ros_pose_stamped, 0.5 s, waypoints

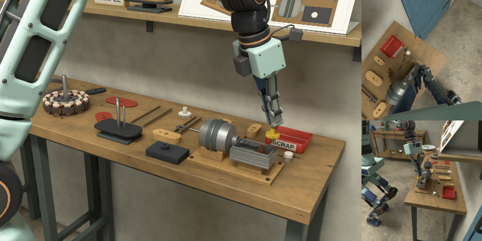R 590 -223 163, 28 -22 -94, -62 -79 0, 5. Base. Camera -235 -473 511, 79 47 -40, 52 -86 2
pose: {position: {x: 0.5904, y: -0.2225, z: 0.1629}, orientation: {x: 0.931, y: -0.320, z: 0.168, w: 0.058}}
gripper: {position: 0.0047}
base: {forward: 0.0000, left: 0.0000, turn_left: 0.000}

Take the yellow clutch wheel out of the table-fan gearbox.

pose: {position: {x: 0.5793, y: -0.2817, z: 0.0879}, orientation: {x: 0.930, y: -0.321, z: 0.169, w: 0.058}}
gripper: {position: 0.0000}
base: {forward: 0.0005, left: 0.0000, turn_left: 0.000}
